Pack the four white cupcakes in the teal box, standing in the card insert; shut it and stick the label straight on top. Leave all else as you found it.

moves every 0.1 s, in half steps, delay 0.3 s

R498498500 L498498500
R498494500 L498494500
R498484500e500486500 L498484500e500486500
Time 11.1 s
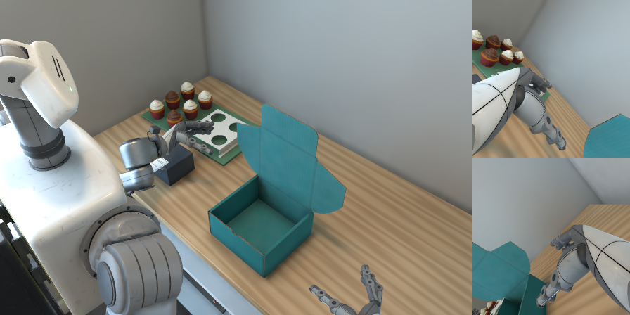C543 R552703371469512594595502531104t509490633i525612635m507613635r489613631e461721289 L474699491596526503505494400104t509510633i525388635m506387635r489387631e349723452

R498470498e498470500 L498470498e498470498
R496456498e500458500 L496456498e498458498
R496448500e502456498 L496448498e502456502
R498444500e504456498 L498446500e504456506
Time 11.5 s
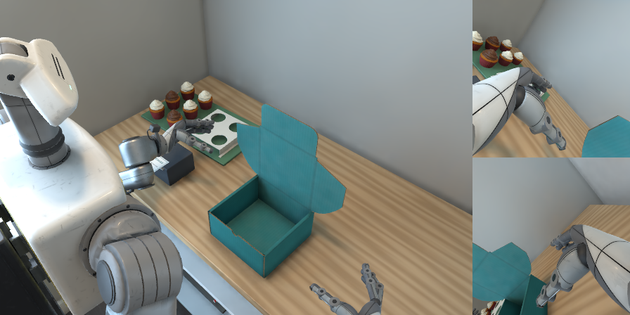C543 R552700371469512594595502531104t509490633i525612635m507613635r489613631e462720289 L474697491596526503505494400104t509510633i525388635m506387635r489387631e350722452

R498450500e502456498 L498452500e504456504
R498456500e500458500 L498456500e500458500
R498458500e500458500 L498458500e500458498
R498456500e500458500 L498456500e500458498
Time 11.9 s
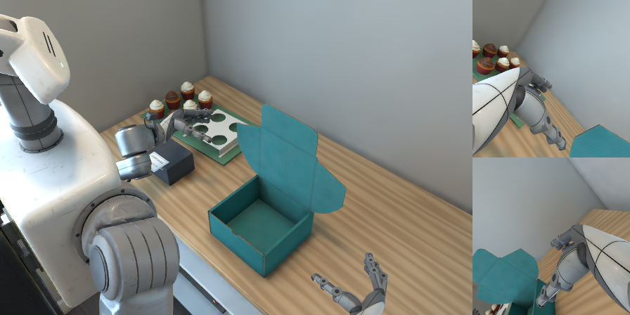C543 R551691371469512594595502531104t509490633i525612635m507613635r489613631e462711289 L474688491596526503505494400104t509510633i525388635m506387635r489387631e350713453

R496456500e500458500 L498456500e500458500
R496458500e498458500 L498458498e498458500
R498458498e500458500 L498458498e498458500
R498456498e500458500 L496458500e498458498
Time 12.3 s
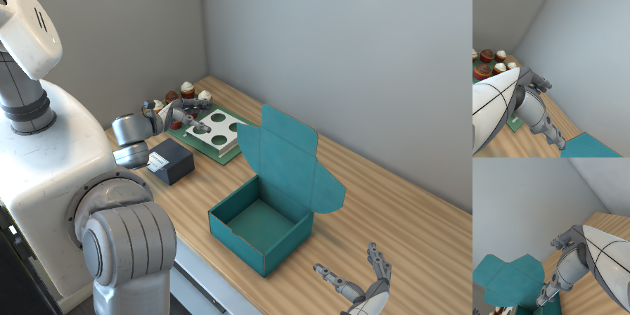C543 R552681371469512594595502531104t509490633i525612635m507613635r489613631e462702289 L474677491596526503505494400104t509510633i525388635m506387635r489387631e350704453

R498460500e500458502 L496460500e498458498
R496468500e496460504 L498468500e495458492
Re496476504 L498484500e496474494
hold
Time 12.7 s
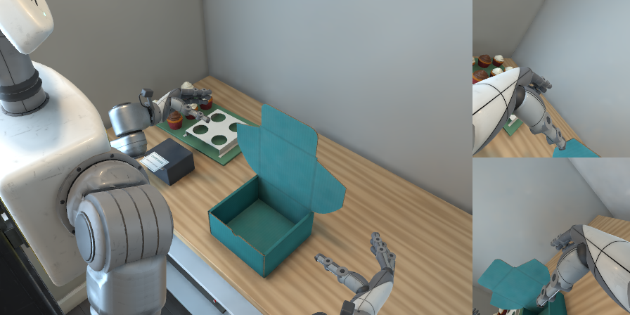C543 R552672371469512594595502531104t509490633i525612635m507613635r489613631e462693289 L474669491596526503505494400104t509510633i525388635m506387635r489387631e350695453

R498498500
hold
hold
hold
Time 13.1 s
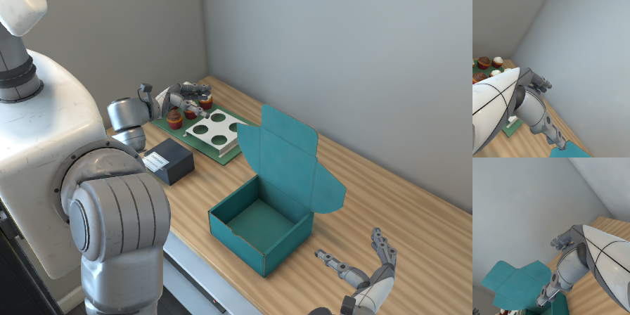C543 R551670371469512594595502531104t509490633i525612635m507613635r489613631e461687289 L474666491596526503505494400104t509510633i525388635m506387635r489387631e349690452

B496504496
B487514487
B477527476
B469536468
B466540464
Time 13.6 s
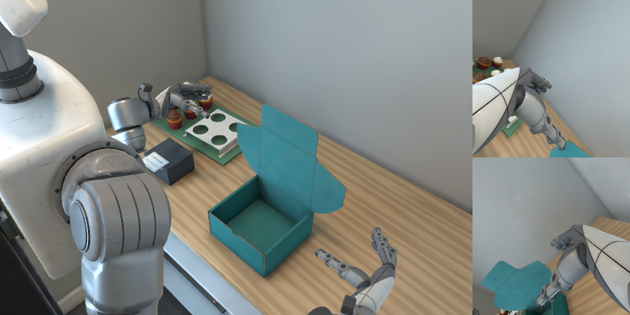C543 R551670370470512595595502530104t509490633i525612635m507613635r489613631e461687289 L474666491596526503505494400104t509510633i525388635m506387635r489387631e349690452

L492498501 B467539465
B472533470
B481522480
hold
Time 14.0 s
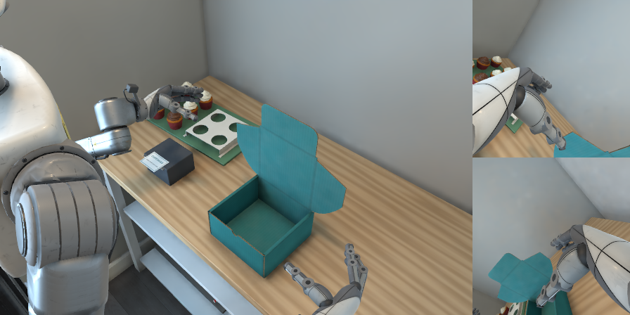C543 R532669361478512597597502522104t509490633i525612635m507613635r489613631e435687287 L465666488596526495496494400104t509510633i525388635m506387635r489387631e338690459

hold
hold
hold
hold
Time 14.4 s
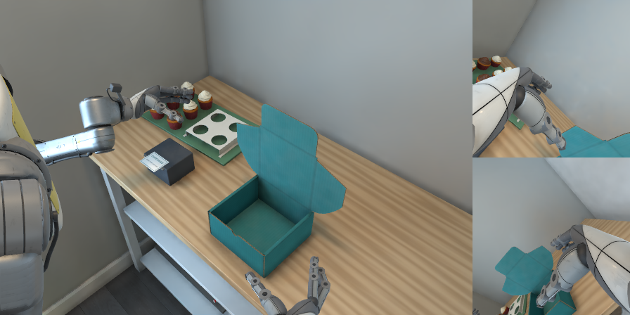C543 R517668356484512598599501516104t509490633i525612635m507613635r489613631e418687288 L459666486596526489490494401104t509510633i525388635m506387635r489387631e332690465

hold
hold
hold
hold
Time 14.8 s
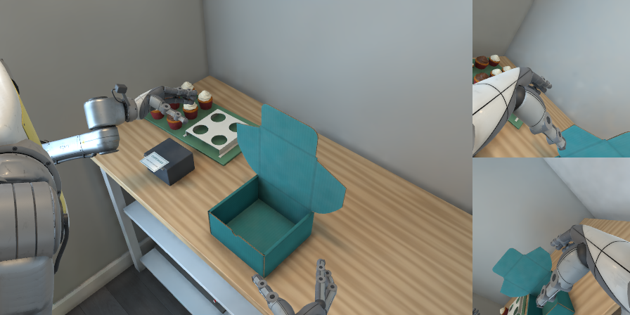C543 R520670355484512598599502516104t509490633i525612635m507613635r489613631e419687288 L461666486596526489490494401104t509510633i525388635m506387635r489387631e332690465

hold
hold
hold
Lr499511501
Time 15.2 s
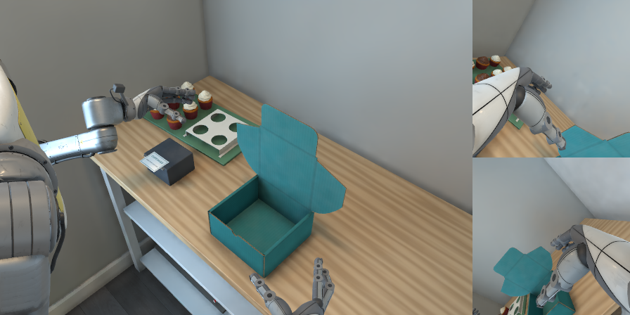C543 R520669355484512598599502516104t509490633i525612635m507613635r489613631e419687288 L461666486596526489490494401104t509510633i525388635m506387635r489387631e332690465

Lr499545493
Li501500500r500563468
Lr501552444
Lr502523451
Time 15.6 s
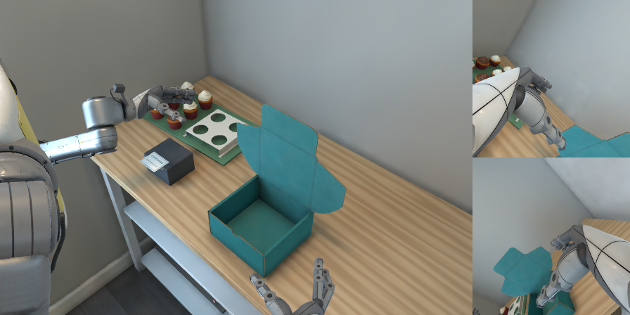C543 R520669355484512598599502516104t509490633i525612635m507613635r489613631e419687288 L461666486596526489490494401104t509510633i525388635m506387635r488390632e332690465

hold
Lr500500492
Lt500498501i500501500
R502496502498498500500t501503501i500496501m500496500r500496500 L498500504500500502500t501494501i500504501m500504500
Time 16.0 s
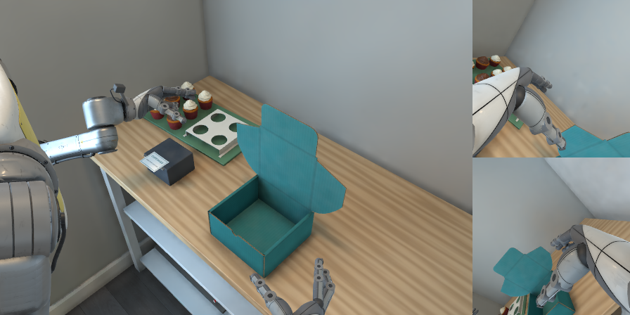C543 R520669355484512598599502516104t509490633i525612635m507613635r489613631e419687288 L461666486596526489490494401104t509510633i526388635m506387635r489457580e332690465

R510494507496496500500t501507501i500493501m500493500r500493500 L499504508502500506500t501495501i500506501m500505500
R527492514490492499500t502510501i500491500m500490500r500490500 L503510518501498512500t500497500i500505500m500505500
R545488521482488501500t502510500i500491499m500490500r500490500 L508518531503498520500m500504500
R562482531476484500500t501509499i500490499m500489500r500490500 L513526543502498528500
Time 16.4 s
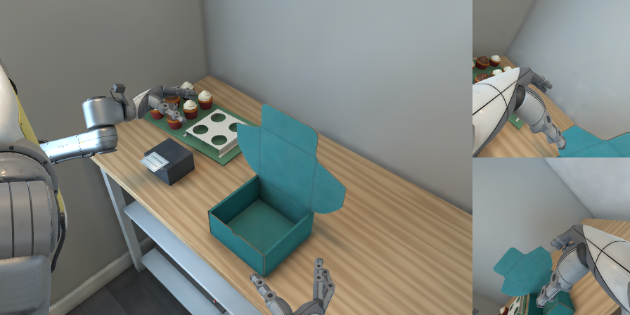C543 R520669356483512598599502517104t509491633i525611635m507612635r489612631e419687288 L461666486596527489490494401103t509508633i526389635m506388635r489457572e332690466

R573480538470482500500t501509500i500490500m500489500r500490500 L516530551503496534500e539474575
R579478542468480500500t502509500i500490500m500489500r500489500 L516532555503496538500t499500500i500503500m500502500r500499499
R581476544468478498500t502510500i500490500m500490500r500489500 L516532555503496540500t499492502i500506501m500506500r500499497
R573478540470480496500t502510500i500489500m500490500r500489500e633448512 L514534555503496538500t500499500i500499500m501500500r501500500
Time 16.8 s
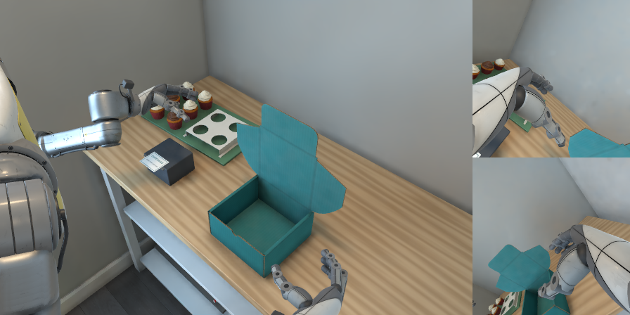C543 R528668360475523594597505525079t511504634i525598635m506599635r489599631e436684283 L462670492591539490492494400094t509505634i526395635m506394635r489457572e336687474

R562480533474484496500t502510500i500489500m500489500r500489500 L514534555503496538500t500498500i500500501m500501500
R544484525480488497500t502510500i500489500m500489500r500489500 L516534557503498538500t499495500i500502500m500502500r500500498
R527488516486492497500t502509500i500490500m500489500r500489500 L516532557503498540500t500490501i499506501m500505500e560468553
R514492507t501509500i500495500m500495500r500495500 L516534555503496540500t499504499i500497499m500497500r500500501e563468547
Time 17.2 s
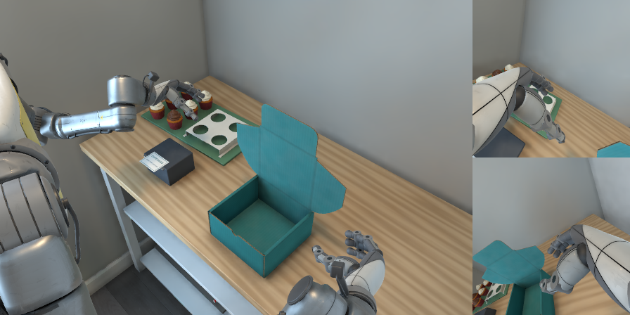C543 R545665368461543581592511538053t513515634i525585635m506585635r489585631e466674283 L466679504577563494496495400086t510501636i526398636m507398635r489456570e345682488

Rt500503500i500496500m500496500r500496500 L516534555503496538500t499507498i500496499m500496500e565470541
Rt500503500 L518534555503496538500t499507498i500495499m500495500e566470533
R496498500t500501500i500499500m500499500 L518536555503496538500i500498500e570470529
Rt500506499i500497499m500498499 L520536556501496538500
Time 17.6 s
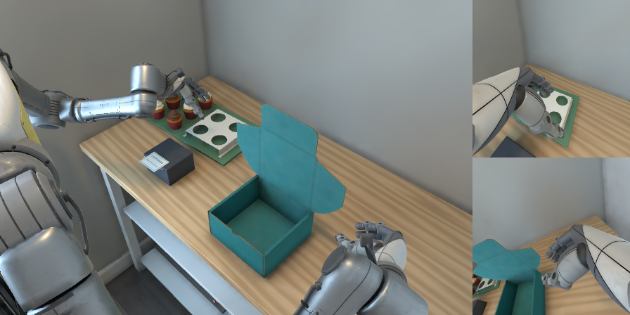C543 R552663372456552574589514543029t515527634i525572635m506572635r489572631e478667285 L469688516557582496500496400080t511496636i525400636m507400635r489456569e357675499

R496498502498500500500t500501500i500499500m500499500 L518538557501496538500
Rt500501500 L520542556501496538500
R498498500t500505499i500497500m500498500 L518550555501496538500
Rt500501500i500499500m500499500 L515558545502498530500
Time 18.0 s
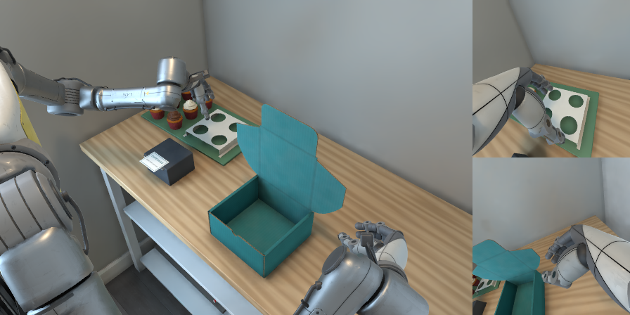C543 R552663372457552574589514543023t515530634i525570635m506570635r489570631e478668285 L472696528532595499503498400092t510503634i525395636m507395635r490457571e370669505

Rt500499500i500501500m500501500 L510564533502498522500
L503556518501500512500
Rm500501500 L500542506e515502493
L498522500
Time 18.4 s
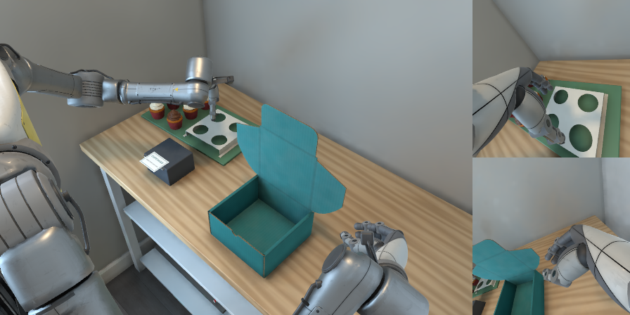C543 R553663372457552573589514543018t516534633i525567635m506568635r489570631e478667285 L476707540506600499506499400092t510503634i525395636m507395635r490457571e385665506

L496508500
hold
hold
hold
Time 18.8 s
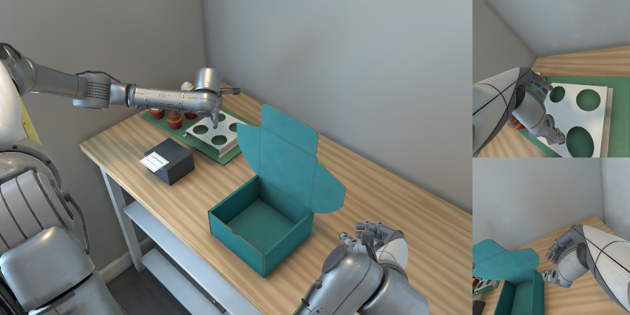C543 R553663372457552573589514543022t515532634i525569635m506570635r489570631e478667285 L476717542500600500506500400092t510503634i525395636m507395635r490457571e389665505

L498498500
R496496500
R492496501 L496496500
hold
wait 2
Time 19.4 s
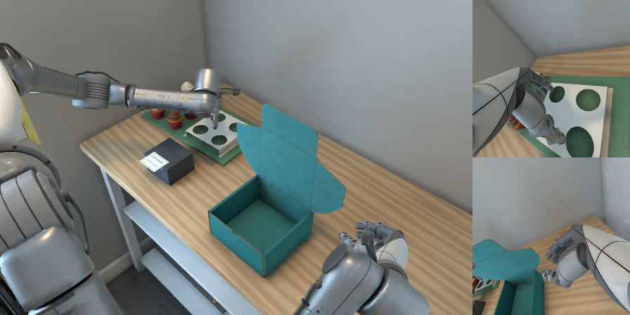C543 R553663372457552573589514543022t515532634i525569635m506570635r489570631e478667285 L476717542500600500506500400092t510503634i525395636m507395635r490457571e389665505

L498508500
L500520500
L500538500
L500548500
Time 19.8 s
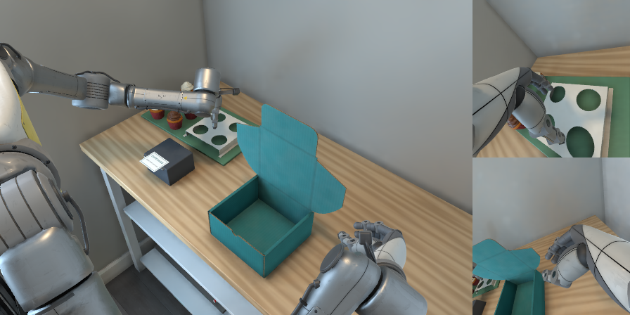C543 R552663372457552573589514543022t515532634i525569635m506570635r489570631e478667285 L476717542500600500506500400092t510503634i525395636m507395635r490457571e388665505

L498548500
L498540500
L496530500
L496522502
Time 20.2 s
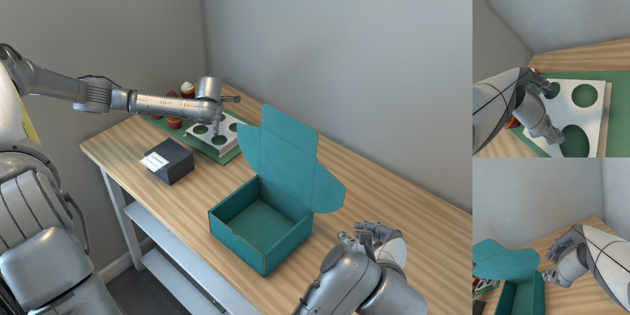C543 R552663372457552573589514543022t515532634i525569635m506570635r489570631e478667285 L477725542500600500506500400092t510503634i525395636m507395635r490457571e390667503

hold
L498502500
hold
Lt501496500i500503500m500503500
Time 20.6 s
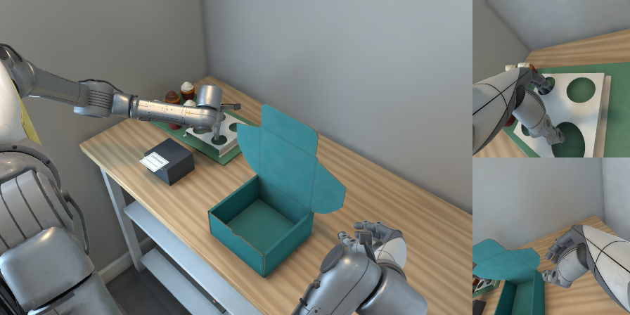C543 R552663372457552573589514543022t515532634i525569635m506570635r489570631e478667285 L477731542500600500506500400092t510503634i525395636m507395635r490457571e390669500

Lt501493500i500506500m500507500
Lt502491500i500509500m500510500
Lt502490500i500510500m500511500
Lt501495500i500510500m500505500
Lt500500501i500504500m500499500
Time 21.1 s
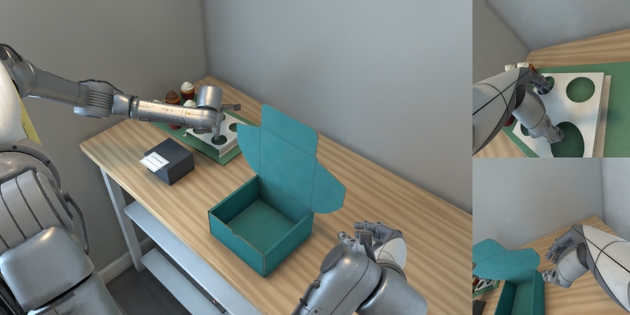C543 R552663372457552573589514543022t515532634i525569635m506570635r489570631e478667285 L477732542500600500506500400082t511498634i525399636m507400635r490457571e390669500

Lt500496500i500499500m500501500
Lt501490500i500499500m500504500r500500497
Lt501489500i500501500
Lt500491500i500505500m500505499r500500497
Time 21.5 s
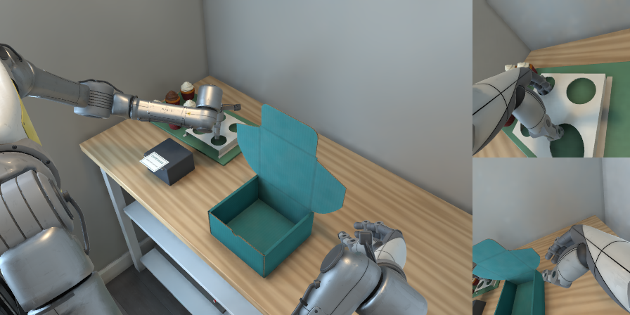C543 R552663372457552573589514543022t515532634i525569635m506570635r489570631e478667285 L477732542500600500506500400072t511494634i525408636m507405635r490457571e390669500

Lt500492500i500506500m500506499r500500497
Lt500493500r500500497
Lt500492500r500500497
L496492500t500492500r500500497
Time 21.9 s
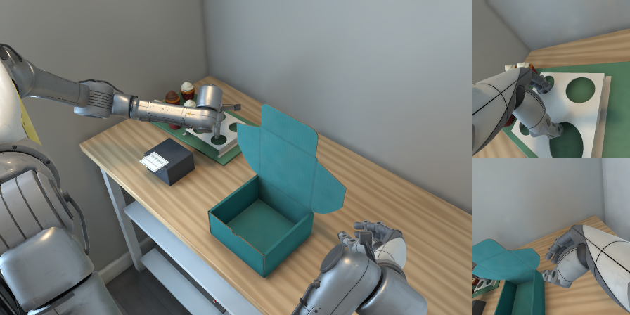C543 R552663372457552573589514543022t515532634i525569635m506570635r489570631e478667285 L477732542500600500506500400068t512490634i525406635m507406635r490457568e390669500

L496482500500504500500t500492500i500504500m499504500r500499497e497490512
L496462494500512500500t500492499r500499497
L493438483500520498500t500492499
L489426461500526498500t500492500i500506500m500505500r499499498
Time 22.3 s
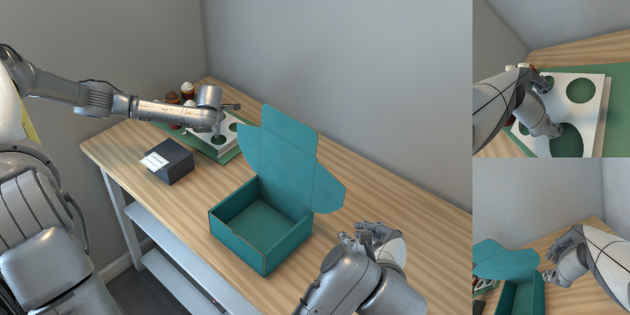C543 R552663372457552573589514543022t515532634i525569635m506570635r489570631e478667285 L477731542500600500506500400066t512490634i525407635m507408635r490456564e390669500

R496496500 L483426435498532498500t499492500
L479440410498536498500t499492500i500506500r500498499e453494517
L478454396498534498500t499491499e459500509
L476466390498532500500t499492499i500504500r500499500e468506500
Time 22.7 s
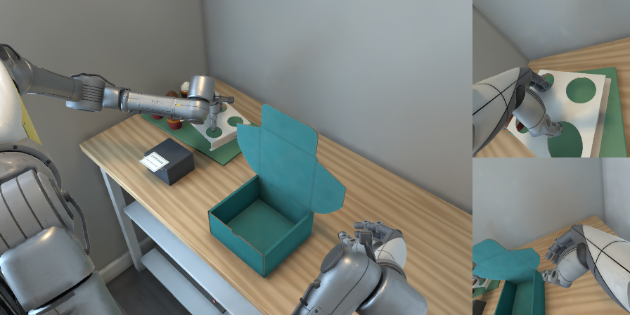C543 R552663372457552573589514543022t515532634i525569635m506570635r489570631e478667285 L476720538501600500493501400062t512488634i526409635m507410635r489455561e384667505

L476470388496532500500t499492500m500502500r500500501e474510494
L476470388496532500500t499494500i500503500e480508495
L474470388496532500500t499494500m500501500r500501502e486510493
L474470388498532500500t499494500r500501502e493510491
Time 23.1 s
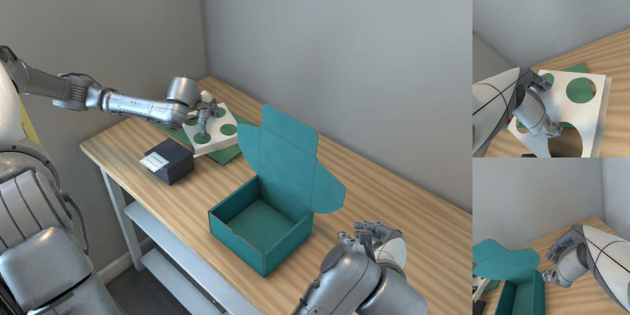C543 R552663372457552573589514543022t515532634i525569635m506570635r489570631e478667285 L471709515503600500466501406061t512488634i526410635m507412635r489453560e374667507

L474470388498530498500t499494500r500501502e499510490
L478470388496532498500t499493499
L480472388496532500500t499492499m500502499
L486472387496534500500t499492499
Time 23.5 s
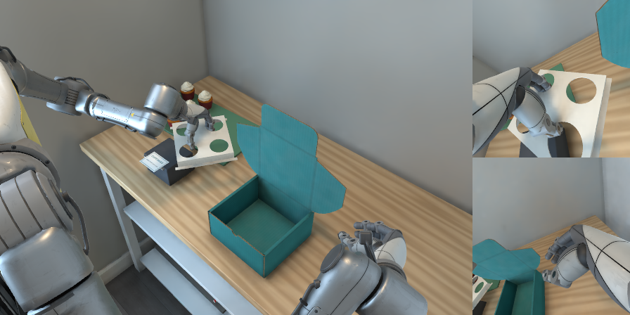C543 R552663372457552573589514543022t515532634i525569635m506570635r489570631e478667285 L466702491503600498446501416062t512489634i526410635m507411635r489454563e370669505

L495474385496536500500t499493500r500500499e539512483
L510480388498538500500t498494500e553506484
L528486394498540500500t498495500e564504481
L545492403496542500500t498494499r500500501e568500479
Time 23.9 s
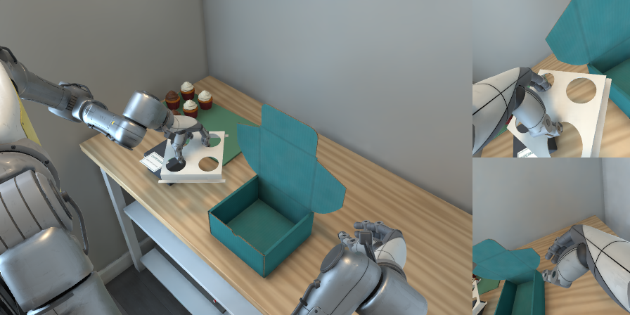C543 R552663372457552573589514543022t515532634i525569635m506570635r489570631e478667285 L463697468504600496428500431061t512488634i526409635m507411635r489455563e372672502

L559498414496542498500t498493499e572494481
L576504423496540498500t498493499e573488485
L591508437494538498500t498494500e577480484
L600514447494538498500t498494500i500503500e575474486
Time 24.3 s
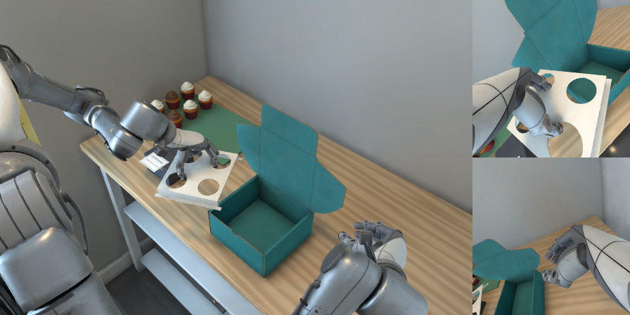C543 R552663372457552573589514543022t515532634i525569635m506570635r489570631e478667285 L470694447503600494411500455061t512488634i526410635m507412635r489455563e385673498

L605520460496536498500t498495500m500501501
L601520469496530498500t498495500
L592518475496526498500t498494500
L572512481496520498500t498494500
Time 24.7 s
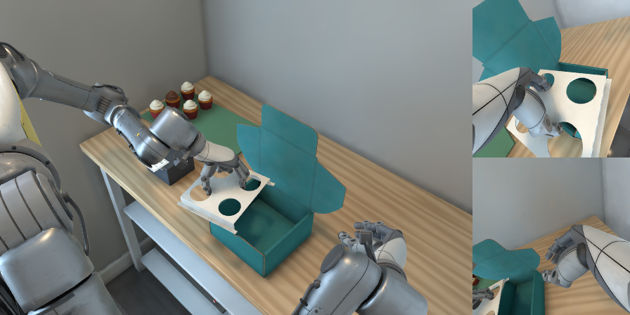C543 R552663372457552573589514543022t515532634i525569635m506570635r489570631e478667285 L490697434501600492402499481062t512488634i526410635m507412635r489455564e401669495

L547508489498514496500t498493499m499502499
L524504496t498493499
L508500499498502498500t498493499
Lt498494500m500502500
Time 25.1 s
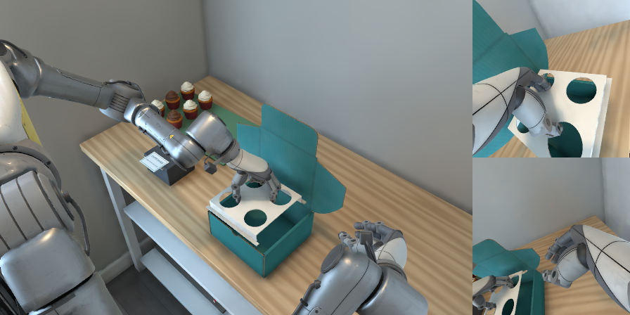C543 R552663372457552573589514543022t515532634i525569635m506570635r489570631e478667285 L508701429499600490400499498062t512488634i526410635m508411636r489455564e414664491

Lt498494500
Lt498495500
L498502502t498495500m500501500
L498508506496498502500t498494500
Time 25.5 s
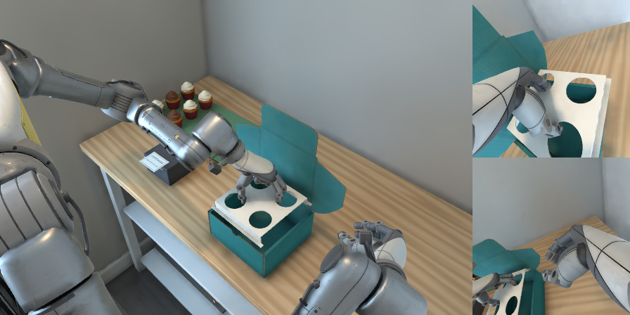C543 R552663372457552573589514543022t515532634i525569635m506570635r489570631e478667285 L510701428500599490400500500062t512488634i526410635m507411635r489455564e416663490

L497516510492496505500t498493499m500502500
L499524516489496509500t498493499
L499526516489496509500t498493499i500504500
L499522514492496505500t498494500r500500499
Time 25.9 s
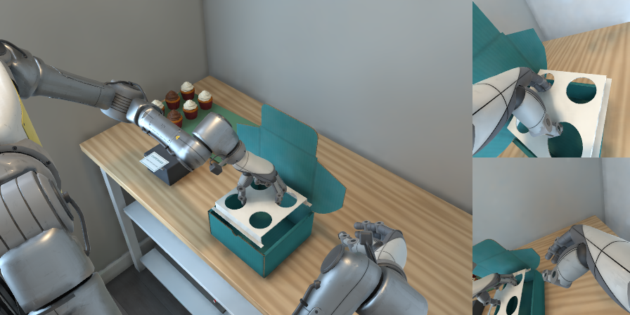C543 R552663372457552573589514543022t515532634i525569635m506570635r489570631e478667285 L510703429499599488400499499062t512488634i526410635m507411635r489455564e415664490

L497518510496498504500t498494500i500503500
L497518510t498495500m500501500r500500501e500498502
L497520508t498495500e500498502
L498522504t498495500
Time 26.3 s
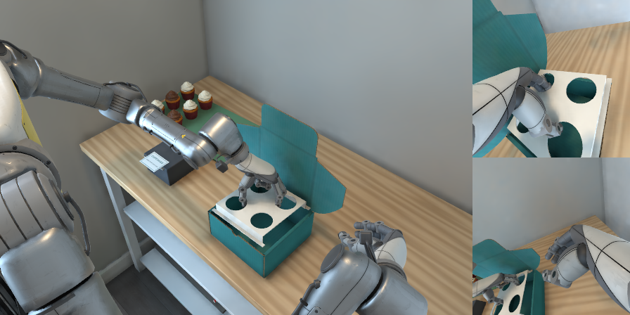C543 R552663372457552573589514543022t515532634i525569635m506570635r489570631e478667285 L510708431494598481400493497061t512488634i526410635m507411635r489455563e414665490

L498524502t498494500
L498524500504500498500t498493499m499502500
L496528496508500499500t498492499r500500499
L496538494516500499500t498493499
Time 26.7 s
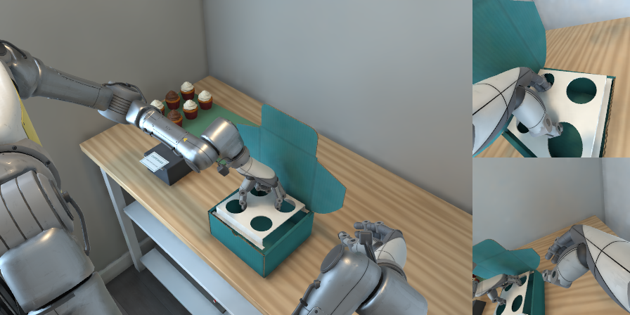C543 R552663372457552573589514543022t515532634i525569635m506570635r489570631e478667285 L510713433493598481400492497062t512489634i526410635m508411635r489455564e413665490

L497548492516500499500t498494500m500502500
L496556496t498495500
L496556500t498495500
L498548502t498495500m500501500r500500501
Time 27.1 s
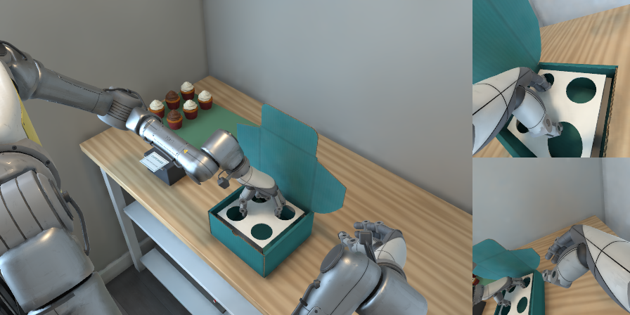C543 R552663372457552573589514543022t515532634i525569635m506570635r489570631e478667285 L510720432493599489400493496061t512488634i526410635m507411635r489455563e413668487

L498536502t498494500
L496526500t498494499
L496514500t499497500i500501500
L498504500t500501500i500501500m500501500r500500499
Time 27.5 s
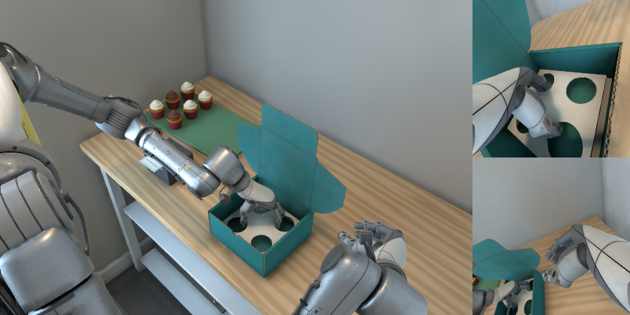C543 R552663372457552573589514543022t515532634i525569635m506570635r489570631e478667285 L510732432493599491400493496062t512489634i526410635m507411635r489455564e412672482

Li500499500m500499500
hold
L498498502t500501500i500498500m500498500
Lm500498500
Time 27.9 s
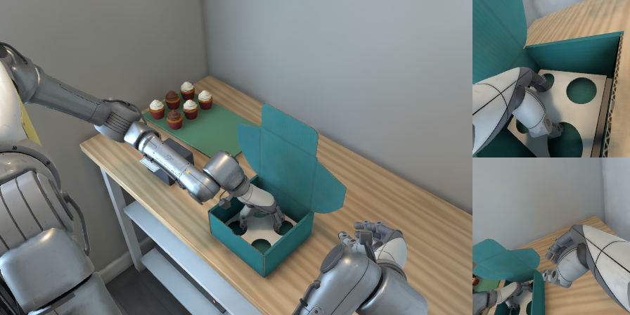C543 R552663372457552573589514543022t515532634i525569635m506570635r489570631e478667285 L510735432493599491400493496063t512490634i526409635m507411635r489455564e411673481

Lt499505500i500495500m500495500r500500501
Lt499507500i500492500m500490500r500501504
Lt498510500i500490500m499489500r500501505
Lt498510500i500490500m499486500r500501505
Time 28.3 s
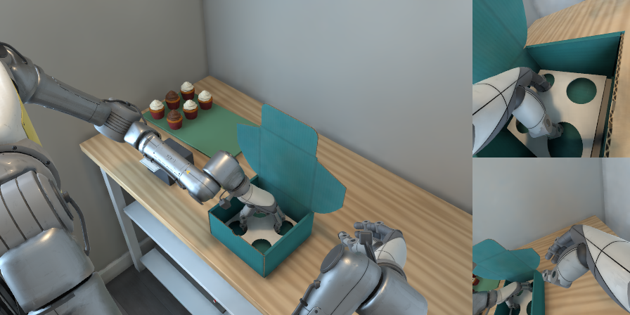C543 R552663372457552573589514543022t515532634i525569635m506570635r489570631e478667285 L510735432493599491400493496067t512491634i526407635m507409635r489455563e411673481

Lm499488500r500501504
Lm500490500
hold
hold
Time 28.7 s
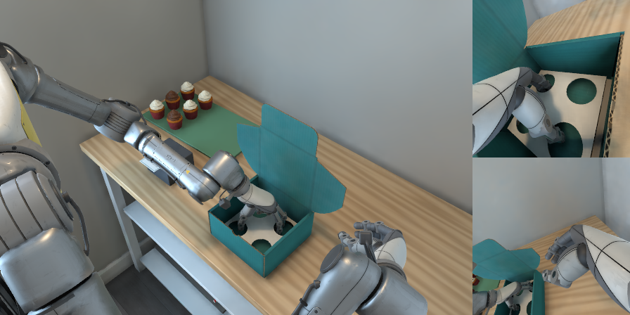C543 R552663372457552573589514543022t515532634i525569635m506570635r489570631e478667285 L510734432494599491400493496092t510503634i526394635m507396635r489456569e411673481

hold
Lm500499500
hold
Lm500500499
L498500500m500501500
hold
Lm500502501
Lm500502500
Lm500503500
hold
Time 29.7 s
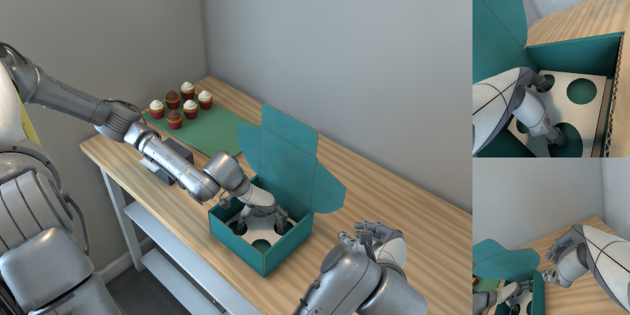C543 R552663372457552573589514543022t515532634i525569635m506570635r489570631e478667285 L510734432494599491400494496097t510505634i526393635m507391635r489457571e411673481

Lm500503501
Lm500503501
hold
L498494500500498502500m500503501
L498482502500494502500e510492503
L498460502500490500500e510490507
L496434502502482500500m500499499e508490507
L487412507502474500500t500498500i499504500m500502499e505490508
L473400516502468500500t501494500i499507500m500505500
